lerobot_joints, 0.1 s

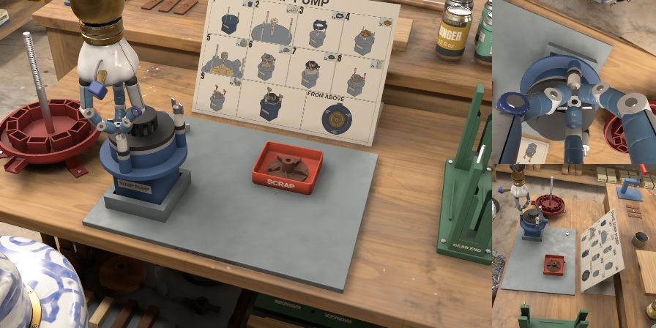R joints 24 4 20 122 -2 54 -83, 406 -28 1020, 1 0 -100, 16 99 0, 10, tips 0 -12 146, 11 7 146, -13 7 146. Torso joints 537. Base. Camera -247 -452 1530, 75 24 -62, 31 -95 1
{"j1.pos": 23.7, "j2.pos": 4.3, "j3.pos": 19.9, "j4.pos": 121.6, "j5.pos": -2.0, "j6.pos": 53.7, "j7.pos": -83.3, "grip.pos": 7, "thumb_x.pos": 0.0, "thumb_y.pos": -11.8, "thumb_z.pos": 145.7, "index_x.pos": 10.8, "index_y.pos": 6.6, "index_z.pos": 145.6, "middle_x.pos": -13.4, "middle_y.pos": 7.1, "middle_z.pos": 146.1, "t1.pos": 537.2, "forward.pos": 0.0, "left.pos": 0.0, "turn_left.pos": 0.0}

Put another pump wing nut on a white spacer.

{"j1.pos": 23.6, "j2.pos": 4.8, "j3.pos": 19.9, "j4.pos": 122.1, "j5.pos": -2.2, "j6.pos": 52.7, "j7.pos": -83.0, "grip.pos": 0, "thumb_x.pos": 0.0, "thumb_y.pos": -3.3, "thumb_z.pos": 141.6, "index_x.pos": -1.8, "index_y.pos": 2.2, "index_z.pos": 138.8, "middle_x.pos": 0.8, "middle_y.pos": -0.7, "middle_z.pos": 138.1, "t1.pos": 537.2, "forward.pos": 0.0, "left.pos": 0.0, "turn_left.pos": 0.0}
